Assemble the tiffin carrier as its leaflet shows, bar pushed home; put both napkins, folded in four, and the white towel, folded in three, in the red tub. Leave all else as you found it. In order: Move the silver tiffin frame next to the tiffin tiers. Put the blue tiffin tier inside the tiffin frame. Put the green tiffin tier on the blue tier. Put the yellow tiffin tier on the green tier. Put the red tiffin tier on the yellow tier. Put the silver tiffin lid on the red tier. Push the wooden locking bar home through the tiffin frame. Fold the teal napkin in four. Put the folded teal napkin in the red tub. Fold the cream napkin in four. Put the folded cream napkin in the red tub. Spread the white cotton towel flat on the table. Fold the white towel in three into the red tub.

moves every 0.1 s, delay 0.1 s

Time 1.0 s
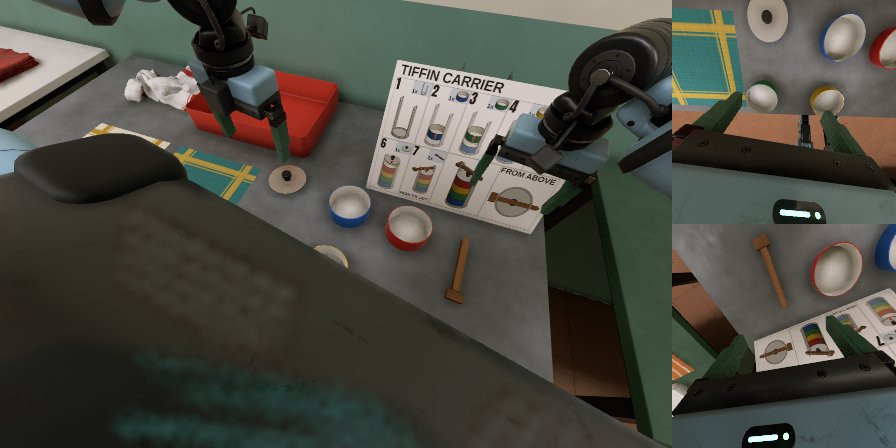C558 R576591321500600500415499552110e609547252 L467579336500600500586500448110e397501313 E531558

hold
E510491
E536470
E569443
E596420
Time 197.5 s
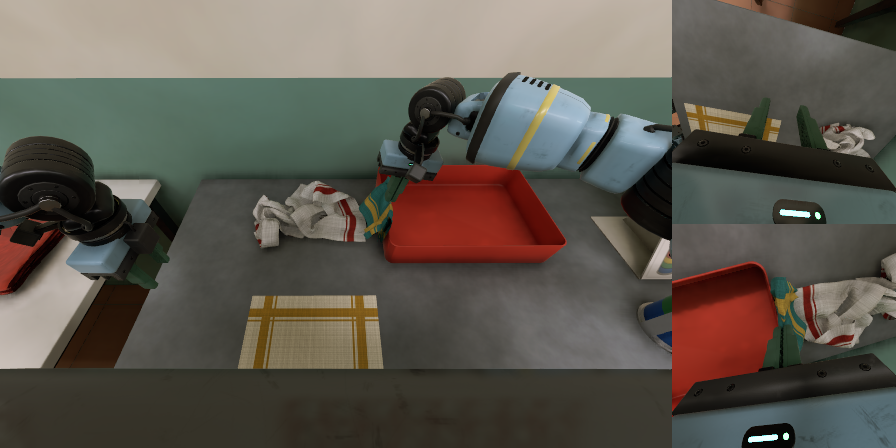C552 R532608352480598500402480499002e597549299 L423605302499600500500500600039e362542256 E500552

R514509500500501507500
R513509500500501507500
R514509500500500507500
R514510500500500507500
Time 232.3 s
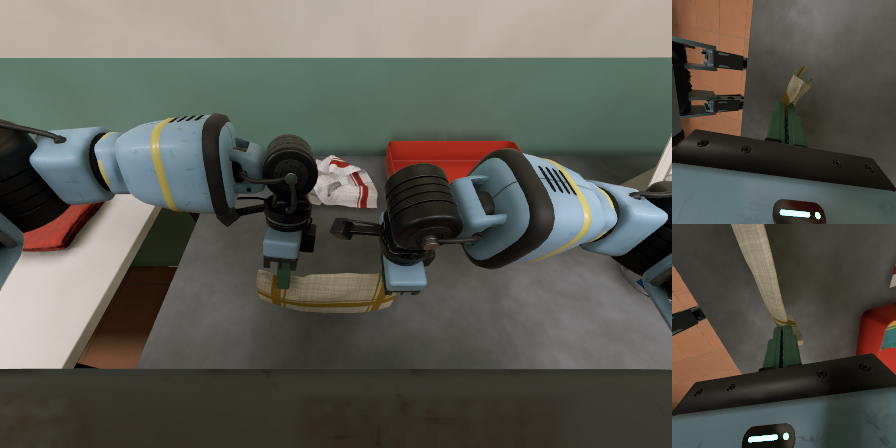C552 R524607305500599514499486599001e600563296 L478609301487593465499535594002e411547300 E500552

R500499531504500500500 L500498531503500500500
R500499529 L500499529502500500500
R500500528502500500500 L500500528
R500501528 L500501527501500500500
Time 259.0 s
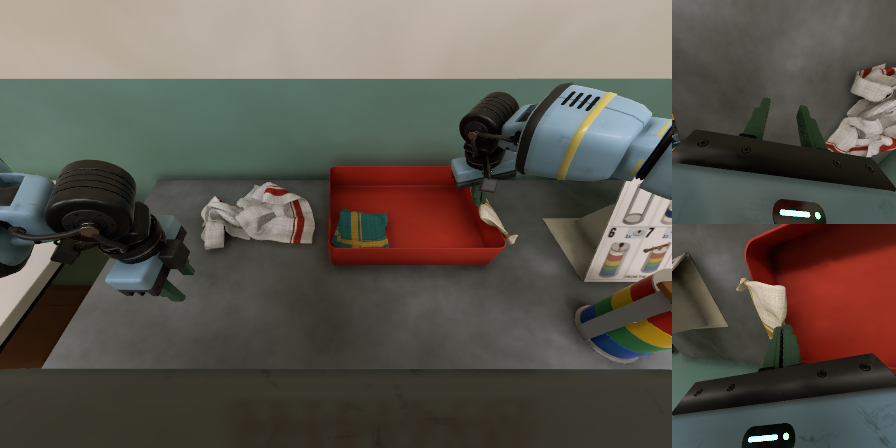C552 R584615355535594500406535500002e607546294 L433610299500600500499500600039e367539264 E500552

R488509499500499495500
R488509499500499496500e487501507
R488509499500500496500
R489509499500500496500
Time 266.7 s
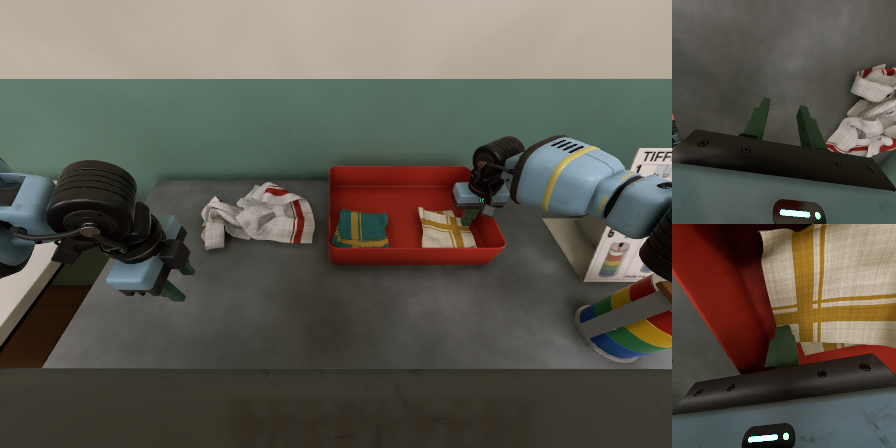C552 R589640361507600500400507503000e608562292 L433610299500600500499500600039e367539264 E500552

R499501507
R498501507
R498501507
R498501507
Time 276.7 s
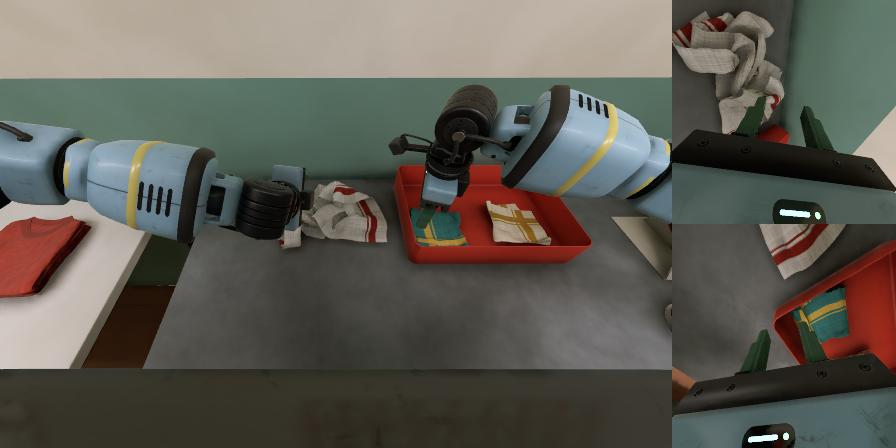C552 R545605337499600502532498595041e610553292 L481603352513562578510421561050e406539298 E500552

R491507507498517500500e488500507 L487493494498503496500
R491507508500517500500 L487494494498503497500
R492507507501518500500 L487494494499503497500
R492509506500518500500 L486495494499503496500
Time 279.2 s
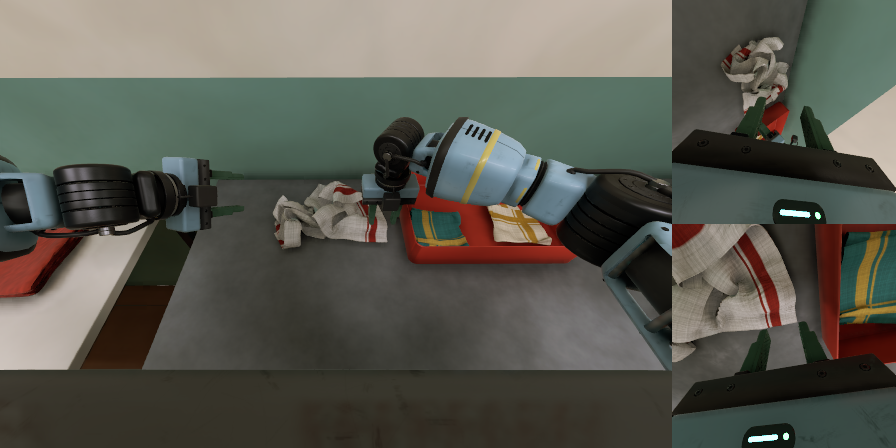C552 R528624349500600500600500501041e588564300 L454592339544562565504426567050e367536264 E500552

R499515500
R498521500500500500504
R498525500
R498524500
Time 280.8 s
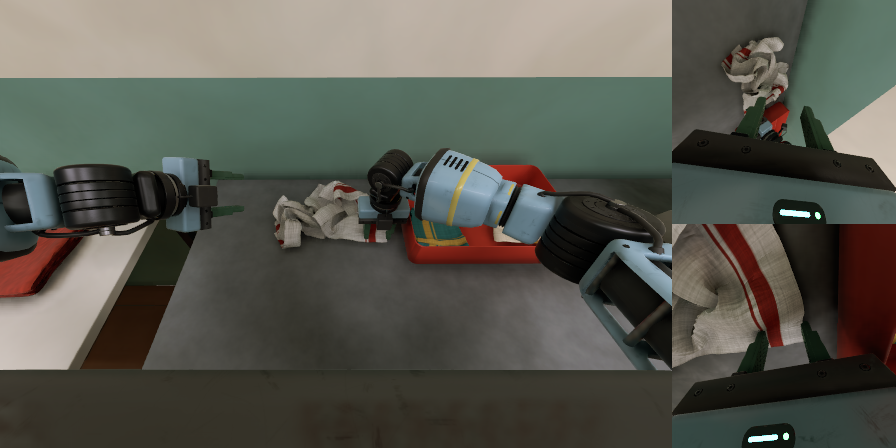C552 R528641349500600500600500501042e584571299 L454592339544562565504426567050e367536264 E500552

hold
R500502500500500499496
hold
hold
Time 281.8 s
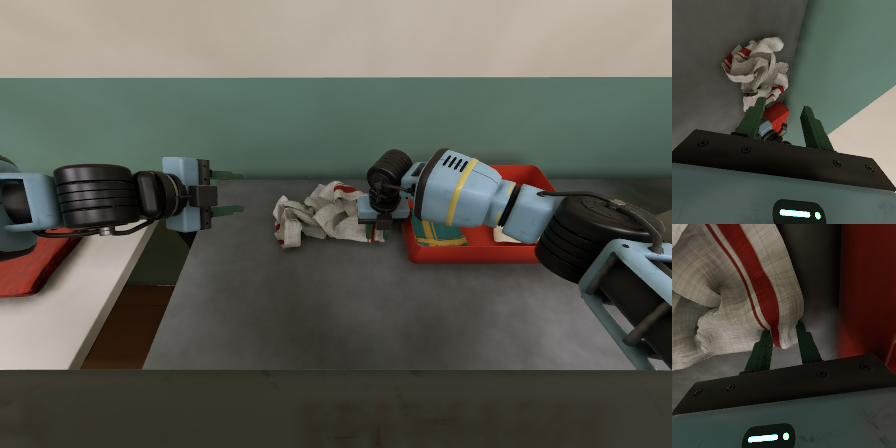C552 R527641349500600500600500502033e584571299 L454592339544562565504426567050e367536264 E500552

hold
hold
R501502500500500500496
hold
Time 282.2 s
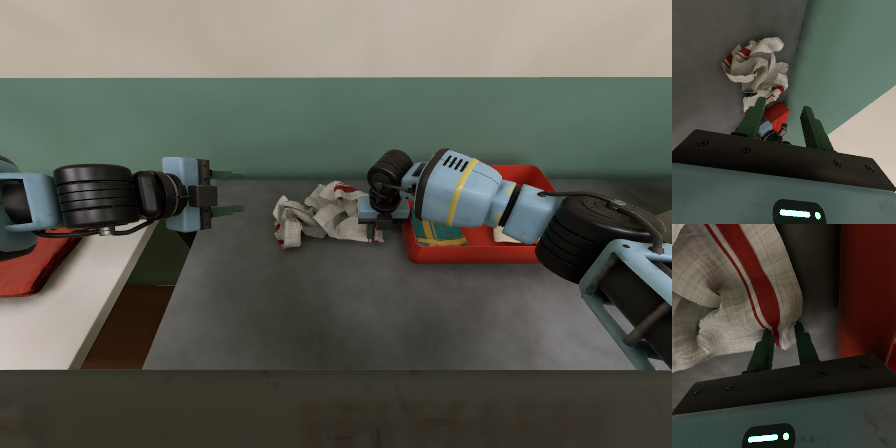C552 R527641349500600500600500501029e584571299 L454592339544562565504426567050e367536264 E500552

hold
R501502500500500499496
hold
hold
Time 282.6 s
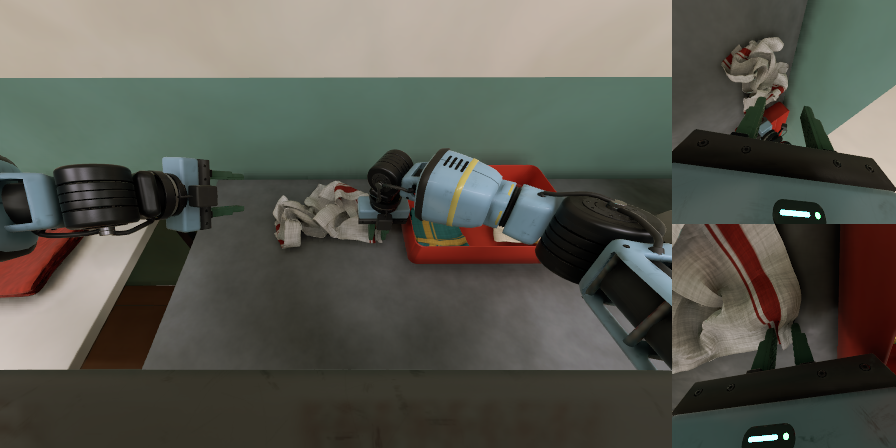C552 R527641349500600500600500501021e584571299 L454592339544562565504426567050e367536264 E500552

R500502500499500500496
hold
R501502500500500500500
hold
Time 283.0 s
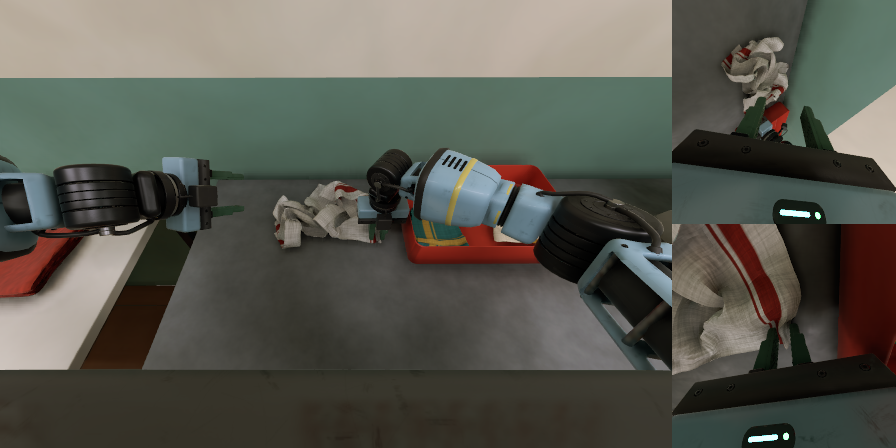C552 R527641349500600500600500501017e583571299 L454592339544562565504426567050e367536264 E500552

R501502500500500500496
hold
hold
hold
R501502500500500500493
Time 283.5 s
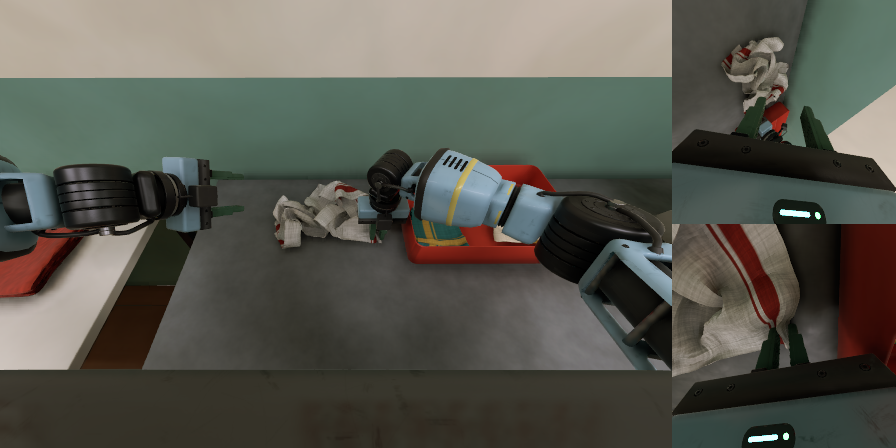C552 R527641349500600500600500501013e584571299 L454592339544562565504426567050e367536264 E500552

R501502500500500500493
hold
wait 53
R500498499
R500493499500499499500
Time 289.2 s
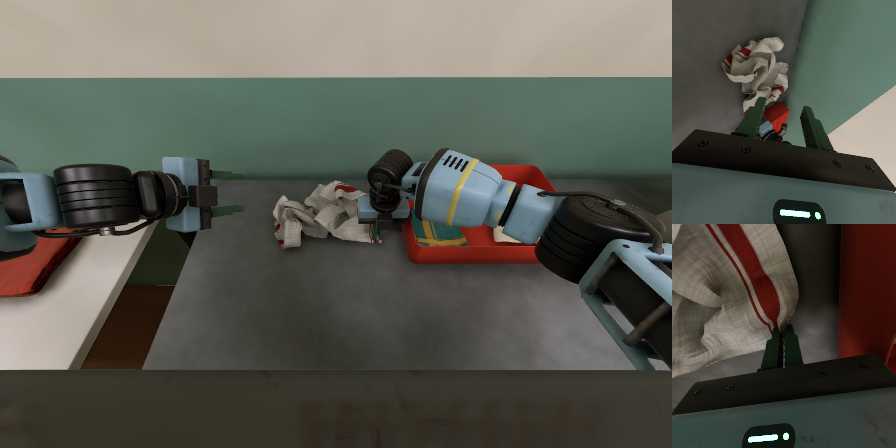C552 R527641349500600500600500501004e584571299 L454592339544562565504426567050e367536264 E500552

R499485500500498500495
R498478499500497500500
R497475498500497500500
R497474498500497500500
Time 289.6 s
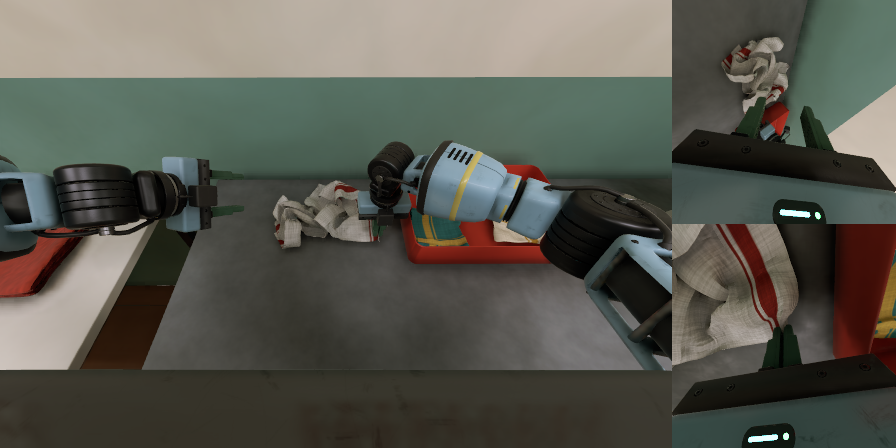C552 R527635349500600500600500504002e585569299 L454592339544562565504426567050e367536264 E500552

R497475498500497500500
R497473497500496500500e502483503
R498472496502491499500
R498470496505487498500
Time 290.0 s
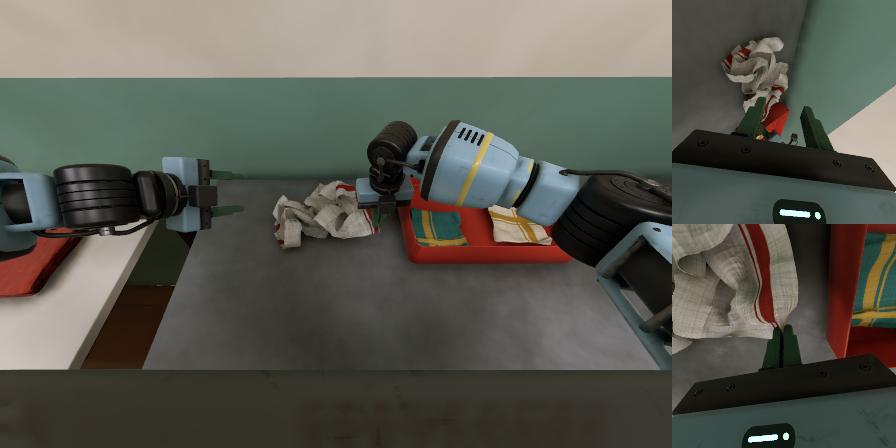C552 R525624347500600500600500509002e586563300 L454592339544562565504426567050e367536264 E500552

R498471493506485497500
R497469493506484497500
R498469493506483497500
R498469493507483497500
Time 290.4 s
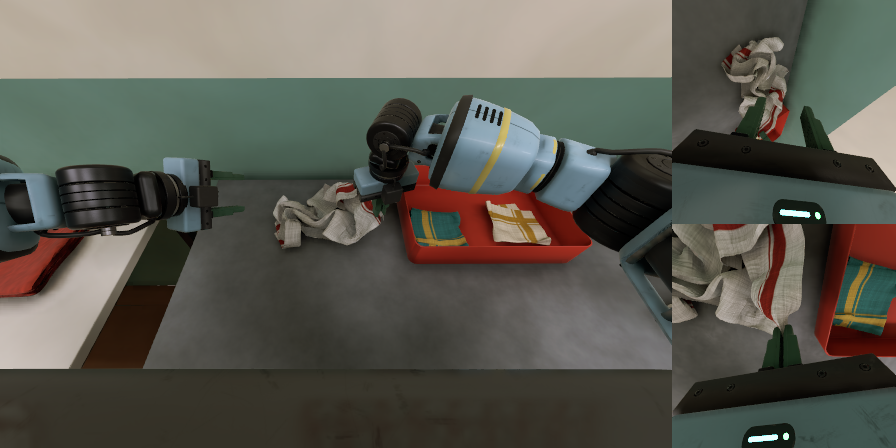C552 R525611345503600509595495530002e589556301 L454592339544562565504426567050e367536264 E500552

R497469492507483497500
R497469492507483497500
R497468492507483497500
R497468492506484497500
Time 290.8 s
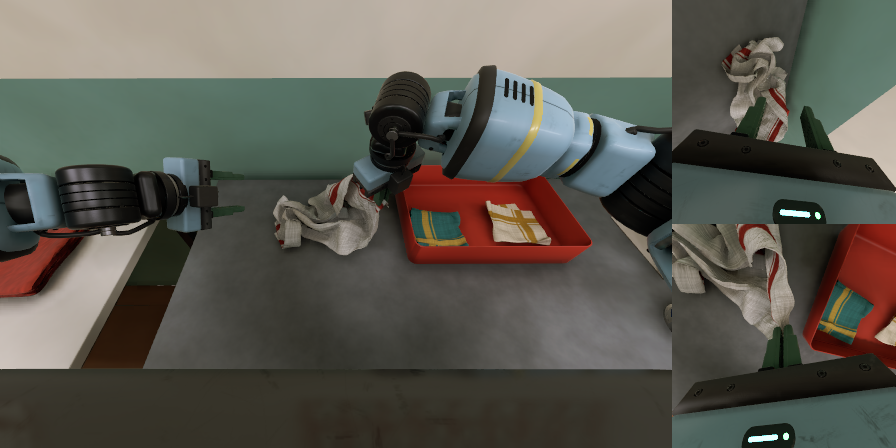C552 R523595341503597523582485555002e593546300 L454592339544562565504426567050e367536264 E500552

R498468493506484497500
R498469494507484497500
R499468493508484496500
R500467493508485494500
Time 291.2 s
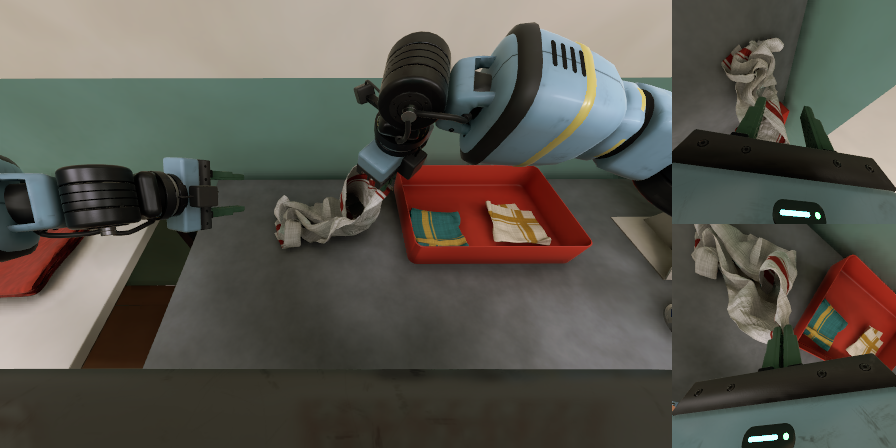C552 R522583339501595532569476569002e595541300 L454592339544562565504426567050e367536264 E500552

R501466494508486492500
R501466495509487492500
R501465494509487492500
R502466494509487491500
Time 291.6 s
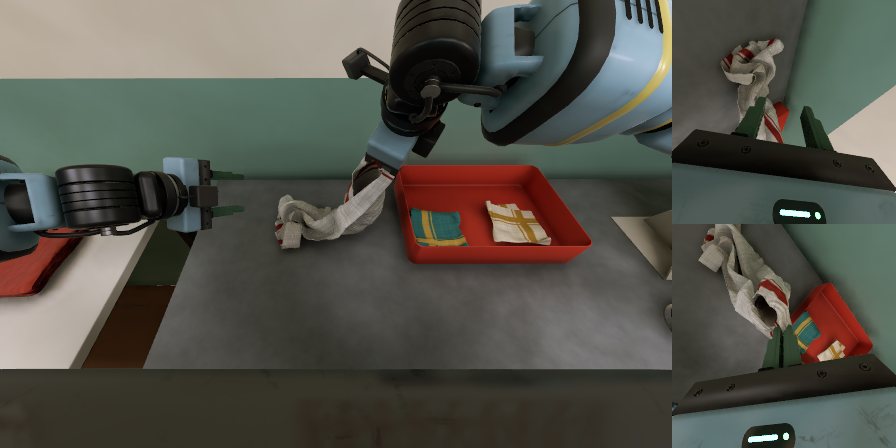C552 R523567335503589546547458578002e596530298 L454592339544562565504426567050e367536264 E500552

R502465495509486491500e503475493
R502465495509487492500
R502465494510487492500
R502466494510487491500
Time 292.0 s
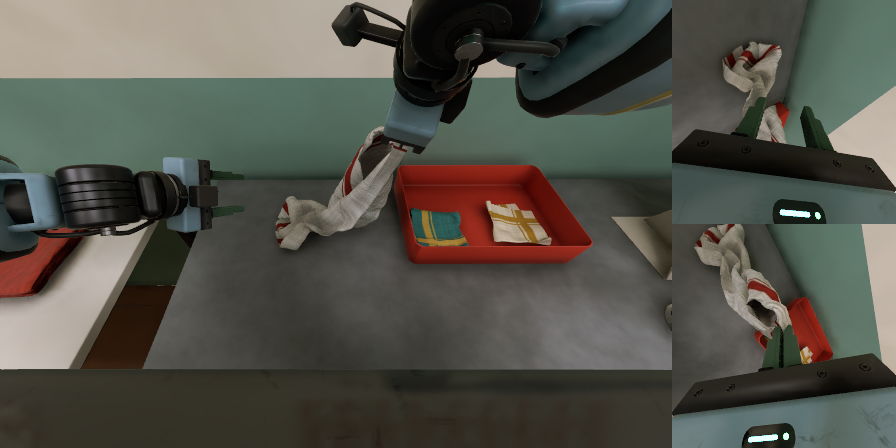C552 R524551333503581558525443578002e598520295 L454592339544562565504426567050e367536264 E500552

R501466495509487492500
R501468496508488493500
R501477496506491494500
R500485497504494496500
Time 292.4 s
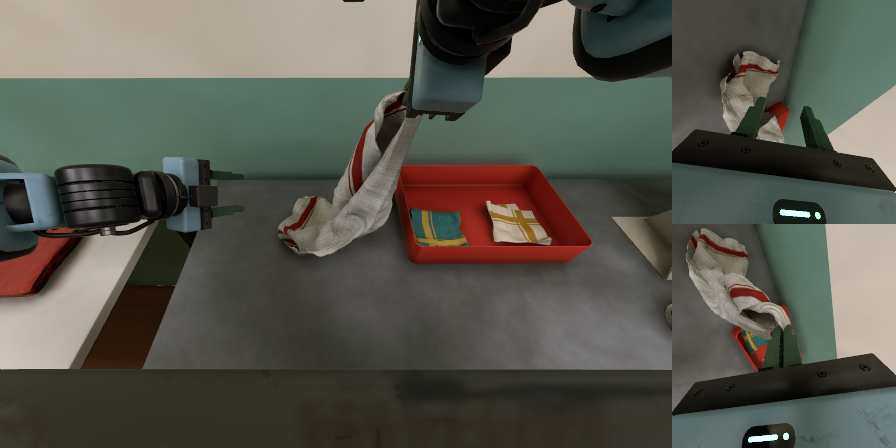C552 R524537331500573569503431573002e599514291 L454592339544562565504426567050e367536264 E500552

R500493499
hold
hold
hold
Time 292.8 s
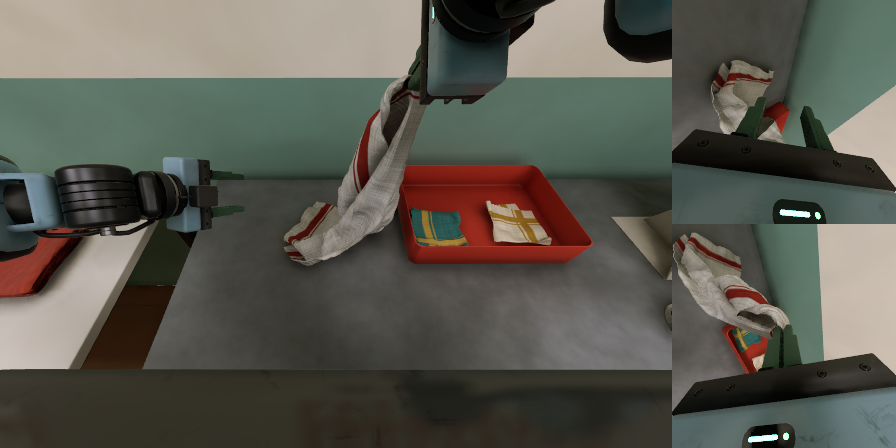C552 R524535330499571570499430571002e600513291 L454592339544562565504426567050e367536264 E500552

hold
hold
hold
hold
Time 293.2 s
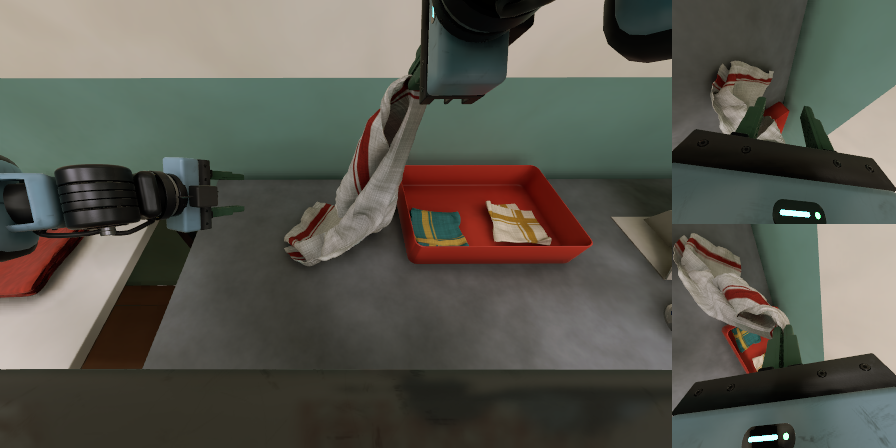C552 R524535330499571570499430571002e600513291 L454592339544562565504426567050e367536264 E500552

hold
hold
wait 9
L501505498500503501500
L502511496500506501495
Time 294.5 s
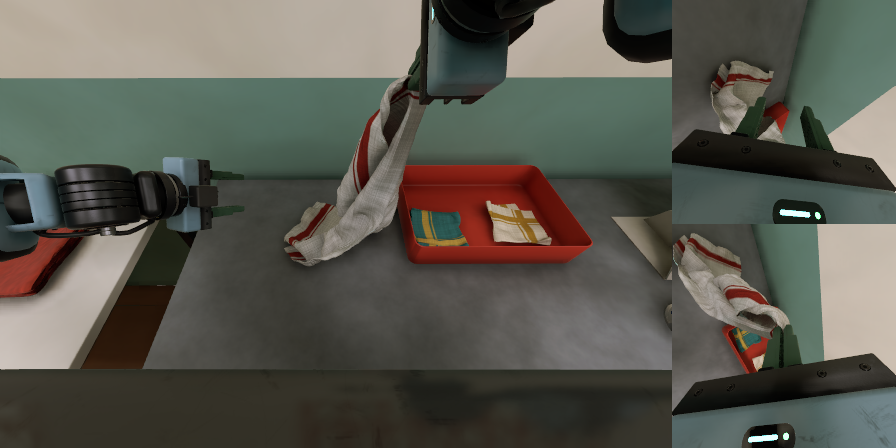C552 R524535330499571570499430571002e600513291 L454592339544562565504426567050e367536264 E500552

L504520493499510502500
L506527489499514503495e499509501
L507531487500517503500e501511503
L506533487500517503495e503510505
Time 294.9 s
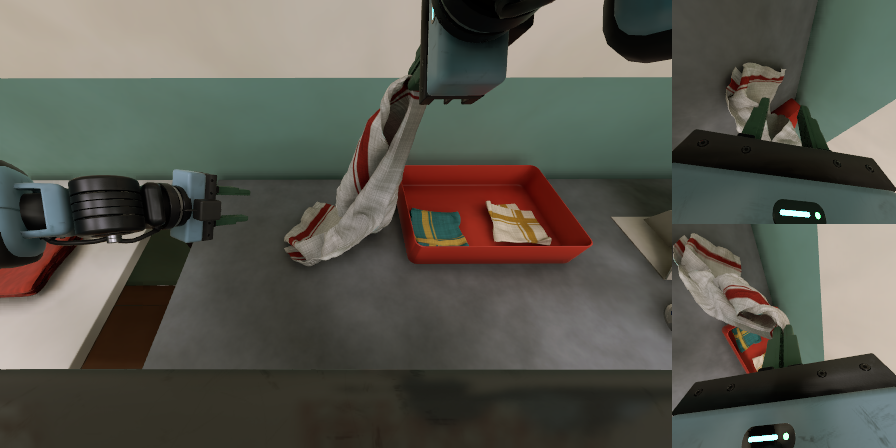C552 R524535330499571570499430571002e600513291 L456600336551564558516427566041e367538265 E500552

L508533487500518504500e506505510
L509533488500517504500e509503514
L509529491500513503500e510507514
L509523495500509501496e508509511
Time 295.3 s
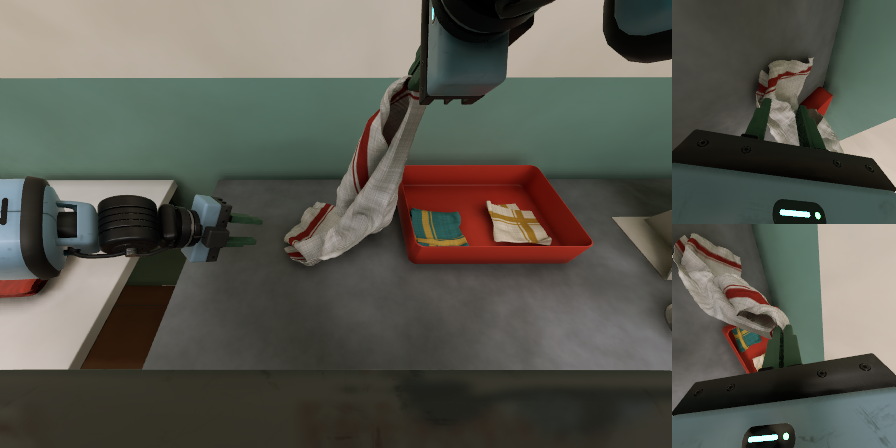C552 R524534330499571570499430571002e600513291 L460616330562567542538428559036e371542270 E500552

L509522496500507501500e508509511
L509520497501506501500
L510519498501506500500
L510519499501505500497
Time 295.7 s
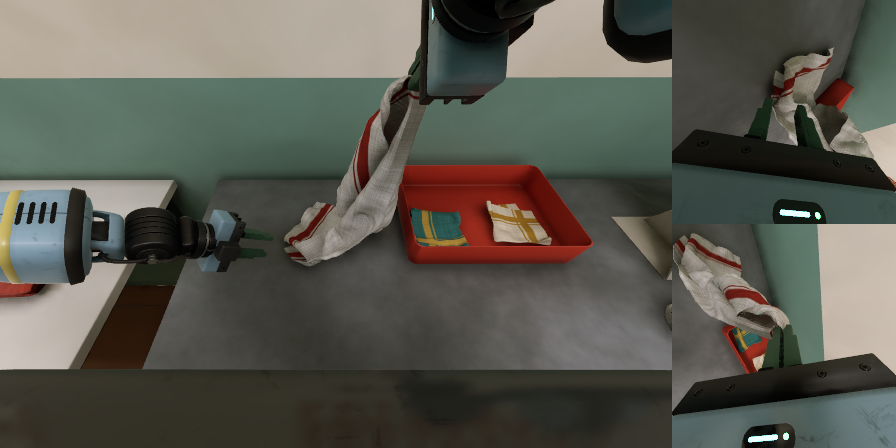C552 R524535330499571570499430571002e600513291 L464625329565567536544428554032e375546275 E500552

L510518499501505501500
L510517499500505501500
L507512500500504500500
L504508500
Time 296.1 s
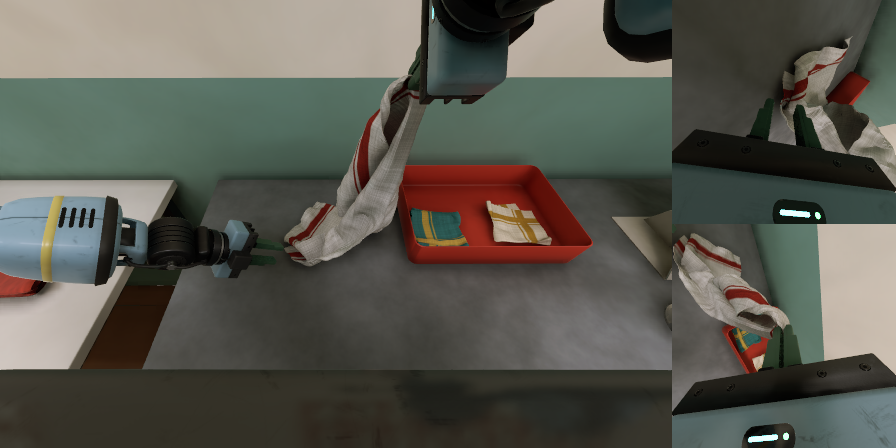C552 R524535330499571570499430571002e600513291 L468633329567567531549428550029e380547281 E500552

hold
hold
L500500500
hold
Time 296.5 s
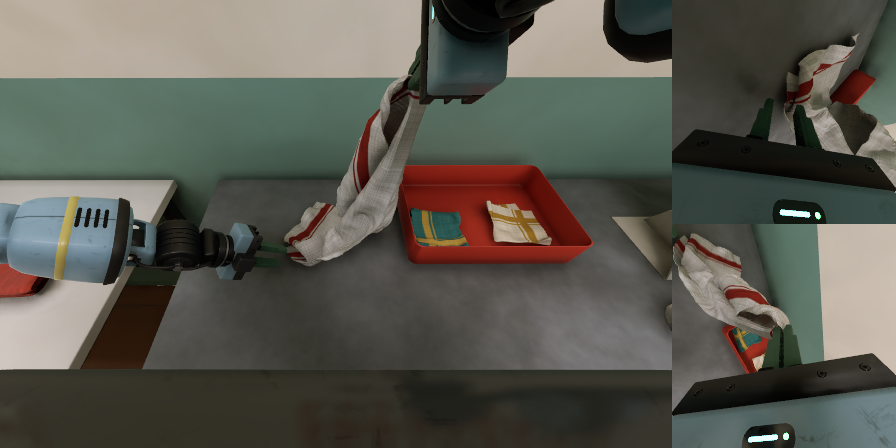C552 R524535330499571570499430571002e600513291 L469634329568567531549428549029e380548281 E500552

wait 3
L502501500500500499500
L503503501501499497497
L506505502501497495500
L507506503502496493500
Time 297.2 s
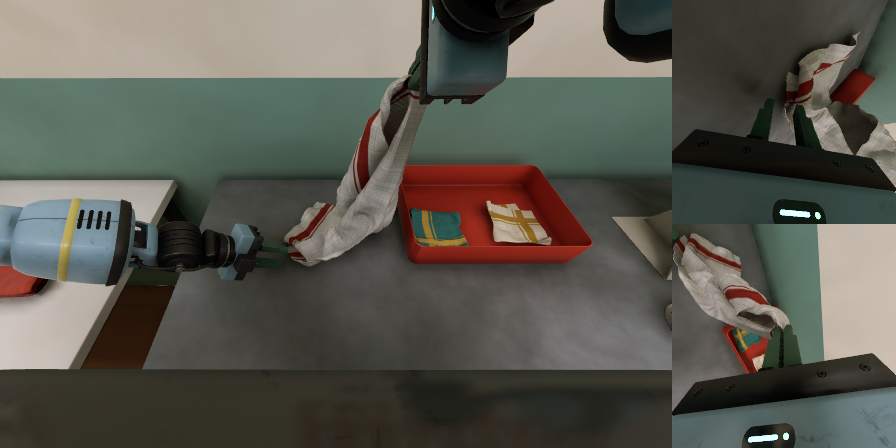C552 R524535330499571570499430571002e599513291 L470635329569565531547427549026e380550281 E500552

L508504504501497494500
L508503505501498497500
L511501506501499498500
L510502504500500499497
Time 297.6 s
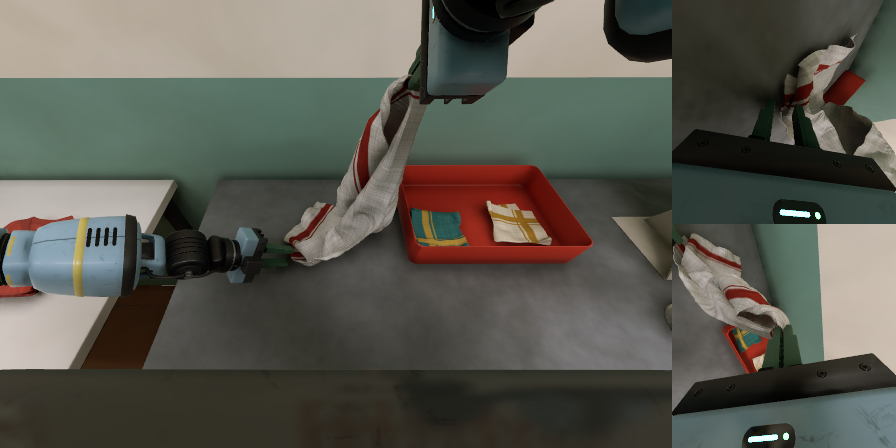C552 R524534330499571570499430571002e600513291 L473636331572560536539423550026e379561277 E500552

L511501505500500500500
L510501505
L507501503
L504501502
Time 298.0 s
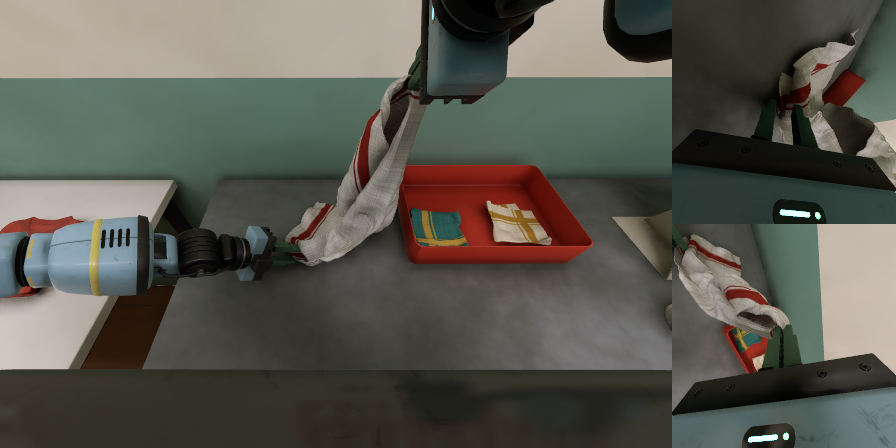C552 R524535330499571570499430571002e600513291 L478637333572559536539423550023e381565279 E500552

hold
hold
hold
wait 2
L502501501500500500494
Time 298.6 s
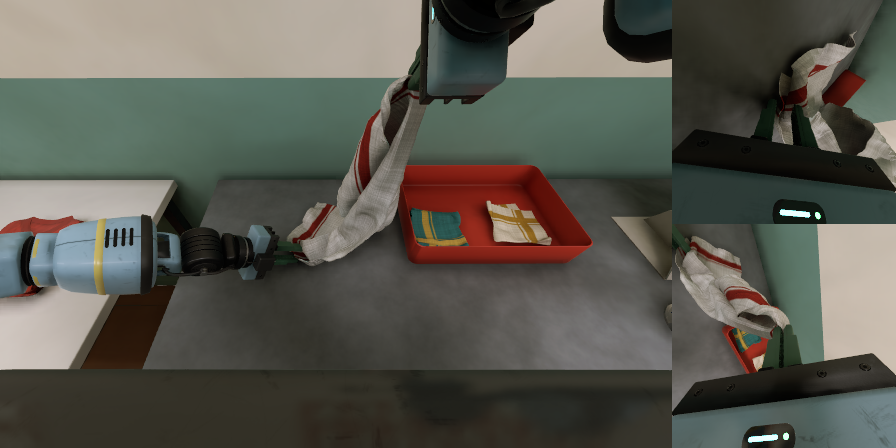C552 R524535330499571570499430571002e600513291 L478637333572559536539423550022e382565279 E500552

L503501501500500500490
L503501502500500499494
L503500502500500500494
L502500501500500500495
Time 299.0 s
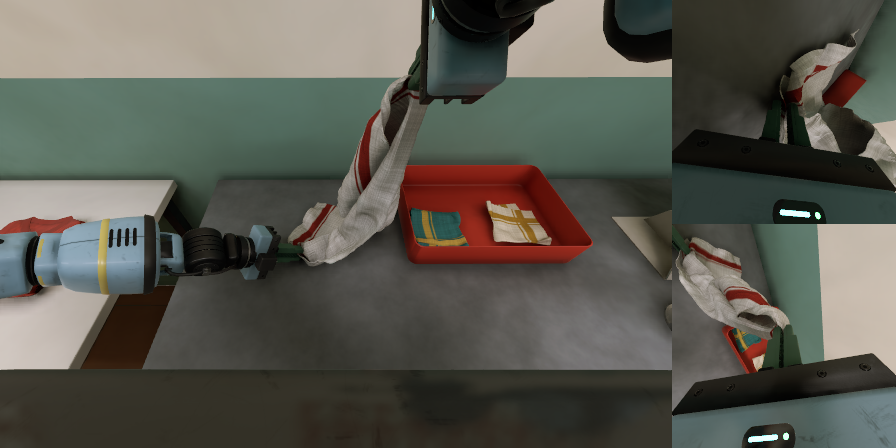C552 R524535330499571570499430571002e600513291 L479637333572559536539422550004e382566279 E500552

L501500500
hold
hold
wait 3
R501500500500501502500 L499498500
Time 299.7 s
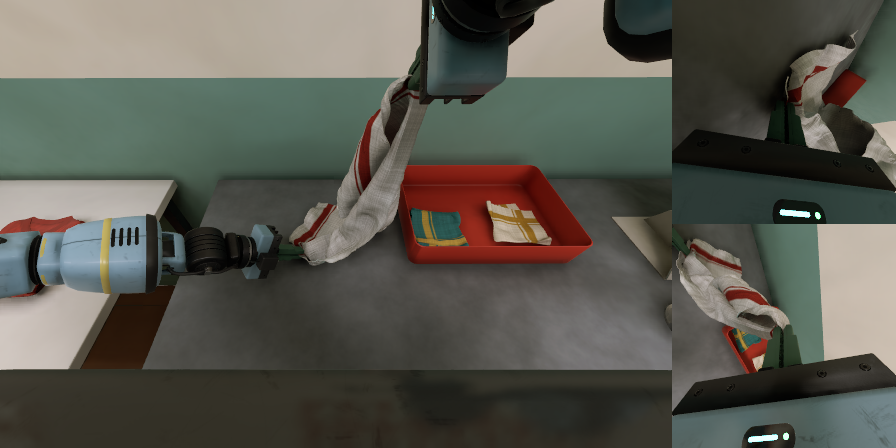C552 R524535330499571570499430571002e600513291 L480637333572559536539423550002e383566280 E500552

R502501501498502505500 L498495500501498501500
R505502501496504508500 L496490499501497501500
R507502501495506512500 L493487498501496502500
R509501501494508514500 L492484499501495502500
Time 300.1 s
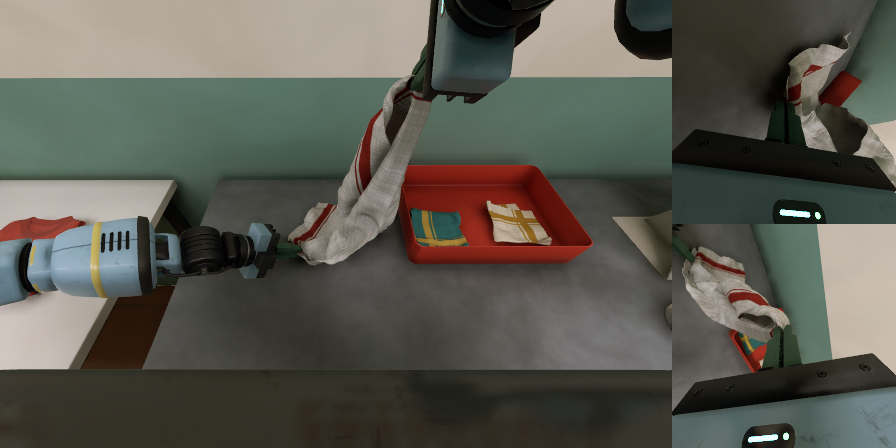C552 R526535330496574568509433574002e602515291 L478634333570560539538422550002e381568277 E500552

R509502502493508514500 L492484499501495502500
R508502502493508515500 L492483499502495502500
R508502502494508515500 L492484499502495502500
R508502501494508515500 L492484499501495501500
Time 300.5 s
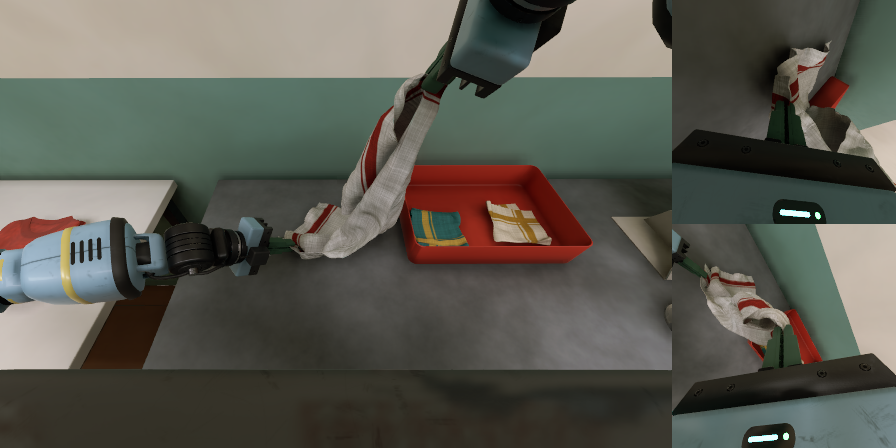C552 R530536331486578560534447577002e609521288 L474626333565561546537423552002e375569270 E500552

R508502501493508515500e515508492 L492483499501496501500e493493494
R508502502493508515500 L492482499501496502500e493492495
R508501502493508515500 L491482500501495502500e493493494
R507501501493508515500 L490482500501495502500e493493494
